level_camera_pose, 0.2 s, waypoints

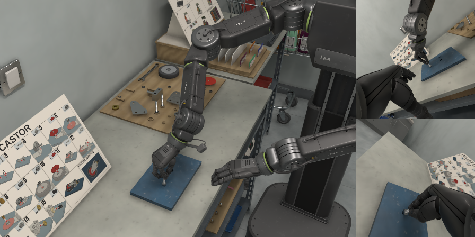R -43 879 846, -3 100 7, -82 2 -57, 0, tips 12 33 104, 19 41 105, 5 47 105, -8 34 52, -18 34 47. L 152 819 760, -29 96 3, 95 29 -11, 81, tips 13 10 103, 18 -89 104, 3 -90 105, -11 -90 102, -24 -88 86. Base. Camera 938, 0 61 79, 100 0 0
R489720461497600507418502443000t500500500i500500500m500500500r500500500l500500500 L538705440471596503595529489081t500500500i500500500m500500500r500500500l500500500 B500500500

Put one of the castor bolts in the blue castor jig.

Rt500504499i500502500m501498499
